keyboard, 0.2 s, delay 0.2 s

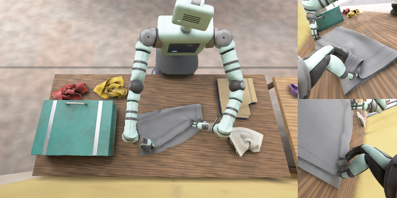R -22 1099 51, 0 93 -38, 100 -1 -4, 49, tips 13 9 105, 18 70 105, 3 70 105. L 330 1103 213, 0 91 40, 100 -4 9, 49, tips 13 -9 104, 18 -70 105, 3 -70 105. Base. Camera 1135, -1 94 33, 100 1 0

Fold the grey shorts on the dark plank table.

R> a4 r20 w1 e2 l1 L> d5 r19 s5 k3 q1 x1
